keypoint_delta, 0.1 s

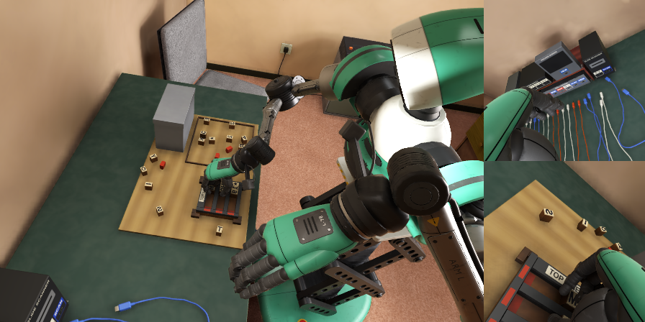R 25 854 633, 0 100 0, -99 0 12, 14, tips 15 26 124, 15 67 125, 7 44 74, -10 40 66, -21 39 60. L 106 453 221, 0 100 0, 98 0 19, 96, tips 15 12 123, 21 -106 124, 4 -106 125, -13 -107 122, -28 -104 102. Base. Camera 902, 9 74 67, 99 -12 0

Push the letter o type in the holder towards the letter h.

R494496495509500498491500501t500494500i500505500m500500500r500500500l500500500 L500500500 B500500500
